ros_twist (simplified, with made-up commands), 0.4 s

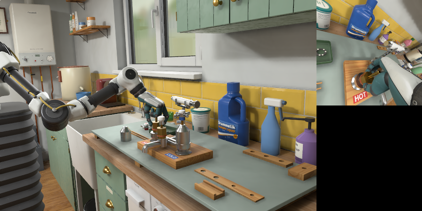R 507 -533 147, 0 1 -100, 68 -73 0, 28, tips 14 25 124, 24 67 125, 6 68 125, -9 40 59, -21 40 53. Base. Camera -172 -1388 416, 62 76 -18, 77 -64 -4

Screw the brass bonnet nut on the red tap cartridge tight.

twist: {linear: {x: 0.002, y: 0.001, z: 0.000}, angular: {x: 0.00, y: 0.00, z: -2.02}}
gripper: {position: 0.013}
thumb: {thumb_x: 0.000, thumb_y: 0.000, thumb_z: 0.000}
index: {index_x: 0.000, index_y: 0.000, index_z: 0.000}
middle: {middle_x: 0.000, middle_y: 0.000, middle_z: 0.000}
ring: {ring_x: 0.000, ring_y: 0.003, ring_z: -0.006}
little: {little_x: 0.000, little_y: 0.000, little_z: 0.000}
cmd_vel: {linear: {x: 0.000, y: 0.000}, angular: {z: 0.000}}
